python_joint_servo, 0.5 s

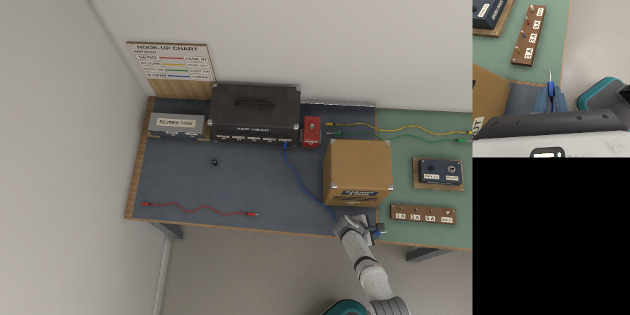R joints 28 23 114 134 -56 123, 410 -333 56, -31 -51 -80, -86 50 2, 14. Torso joints 340. Base. Camera 423 121 1609, 33 -14 -93, -59 -80 -10
arm.servo_j([0.480, 0.407, 1.985, 2.336, -0.980, 2.154])
arm.gripper.move(0.014)
torso.move(0.340)
base.move(0.000, 0.000, 0.000)

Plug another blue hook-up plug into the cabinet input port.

arm.servo_j([0.537, 0.220, 2.216, 2.217, -0.452, 1.819])
arm.gripper.move(0.000)
base.move(0.000, 0.000, -0.001)
